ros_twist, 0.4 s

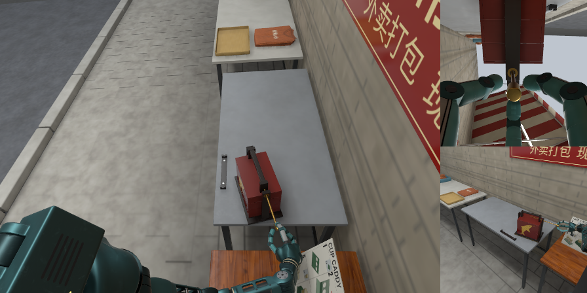R 586 121 1021, 24 95 -21, -82 31 48, 30, tips 0 -24 152, 19 11 152, -20 11 152. Base. Camera 256 -261 2121, 22 62 -75, 89 -44 -10

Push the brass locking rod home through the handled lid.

twist: {linear: {x: 0.001, y: 0.003, z: -0.002}, angular: {x: 0.00, y: 0.00, z: 0.00}}
gripper: {position: 0.024}
thumb: {thumb_x: 0.000, thumb_y: 0.012, thumb_z: 0.000}
index: {index_x: -0.011, index_y: -0.006, index_z: 0.000}
middle: {middle_x: 0.013, middle_y: -0.008, middle_z: 0.000}
cmd_vel: {linear: {x: 0.000, y: 0.000}, angular: {z: 0.000}}
